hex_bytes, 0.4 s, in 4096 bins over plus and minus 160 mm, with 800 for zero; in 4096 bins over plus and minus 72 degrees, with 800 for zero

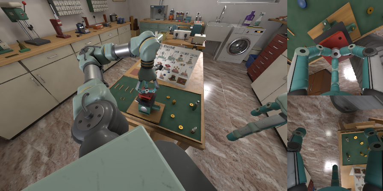R 308 246 101, 0 100 0, -52 0 85, 142, tips 0 -82 147, 71 41 147, -71 41 147. L 17 361 400, 1 100 -2, 91 -1 -41, 22, tips 0 20 133, 15 -9 132, -17 -10 133. Base. Head 59 45. Camera 538, 0 70 71, 100 0 0

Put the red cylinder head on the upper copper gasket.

8008008008008008000008008008008008008008008008008057F5861800800800F2E800800800800800800800800800800800800800800
